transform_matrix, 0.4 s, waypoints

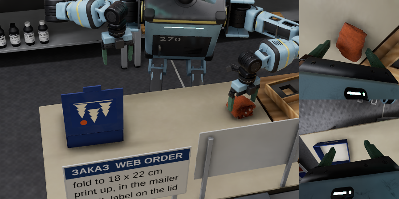R 402 -266 211, 1 1 -100, -33 94 0, 90. L 460 244 55, -1 0 -100, -55 83 1, 110. Base. Camera 1944 -115 1293, -77 -1 -64, -3 100 2
right matrix: -0.943 -0.331 0.006 0.402 -0.331 0.943 0.006 -0.266 -0.008 0.004 -1.000 0.211; gripper: 0.090
left matrix: -0.834 -0.551 -0.009 0.460 -0.551 0.834 0.002 0.244 0.007 0.007 -1.000 0.055; gripper: 0.110
base: 0.000 0.000 0.000

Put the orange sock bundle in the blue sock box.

right matrix: -0.943 -0.331 0.006 0.402 -0.331 0.944 0.006 -0.266 -0.007 0.004 -1.000 0.210
left matrix: -0.827 -0.563 -0.008 0.460 -0.563 0.827 -0.002 0.244 0.008 0.002 -1.000 0.020; gripper: 0.070
